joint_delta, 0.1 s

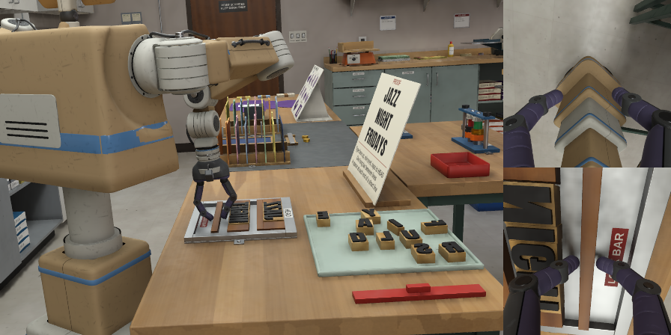R joints 93 9 -117 117 -69 -11 75, 284 -145 22, 4 -6 -100, -52 85 -7, 18, tips 0 -17 146, 0 18 146. L joints 116 46 -122 132 -69 3 -53, 299 300 117, 0 1 -100, 71 -70 0, 56, tips 0 37 146, 0 -36 147. Torso joints 502. Base. Camera -759 -905 467, 82 51 -25, 52 -86 -6

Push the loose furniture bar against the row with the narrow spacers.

R508501506509495507507503t500498500i500500500 L500500500500500500500501t500500500i500500500 B500500500
